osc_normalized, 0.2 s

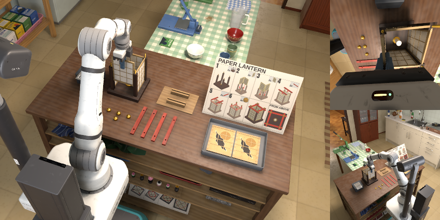R 595 89 213, 0 1 -100, 100 -2 0, 4. Base. Camera -476 -407 1282, 63 16 -76, 31 -95 6

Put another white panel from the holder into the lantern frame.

[0.002, 0.001, -0.186, 0.000, 0.000, 0.000, 1.00, 0.000, 0.000, 0.000]
